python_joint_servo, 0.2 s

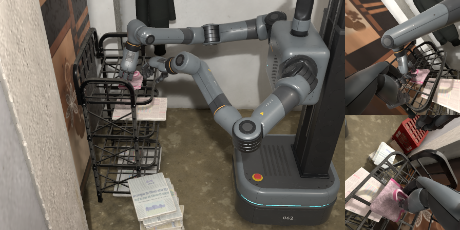R joints 72 24 -41 61 56 -88 -50, 731 -114 648, 25 -49 -83, 18 87 -46, 0, tips 16 48 122, 25 65 124, 6 65 125, -14 60 121. L joints 49 56 -44 122 42 -51 39, 605 33 724, 34 -25 -90, -72 55 -43, 24, tips 17 -27 123, 25 -67 125, 6 -67 125, -14 -67 121. Torso joints 282. Camera 468 1401 1544, 4 -80 -59, -100 -4 -1
right.servo_j([1.248, 0.420, -0.709, 1.058, 0.969, -1.527, -0.867])
right.gripper.move(0.000)
right.move_thumb(0.016, 0.048, 0.122)
right.move_index(0.025, 0.065, 0.124)
right.move_middle(0.006, 0.065, 0.125)
right.move_ring(-0.014, 0.060, 0.121)
left.servo_j([0.847, 0.986, -0.759, 2.138, 0.732, -0.891, 0.687])
left.gripper.move(0.024)
left.move_thumb(0.017, -0.027, 0.123)
left.move_index(0.025, -0.067, 0.125)
left.move_middle(0.006, -0.067, 0.125)
left.move_ring(-0.014, -0.067, 0.121)
torso.move(0.282)

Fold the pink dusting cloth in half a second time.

right.servo_j([1.239, 0.396, -0.731, 1.049, 0.947, -1.507, -0.851])
right.move_thumb(0.022, 0.079, 0.104)
right.move_index(0.024, 0.047, 0.117)
right.move_middle(0.006, 0.051, 0.119)
left.move_middle(0.006, -0.068, 0.124)
